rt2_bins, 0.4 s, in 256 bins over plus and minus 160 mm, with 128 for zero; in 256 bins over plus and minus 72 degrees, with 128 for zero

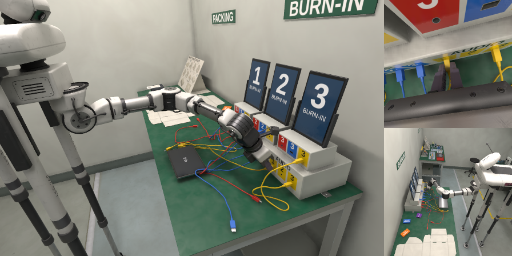R 860 -248 48, 51 0 -86, 0 -100 0, 11. Base. Camera 456 -784 546, 22 87 -45, 95 -29 -10

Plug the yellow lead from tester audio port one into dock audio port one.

0 128 128 128 128 128 128 207 128 128 128
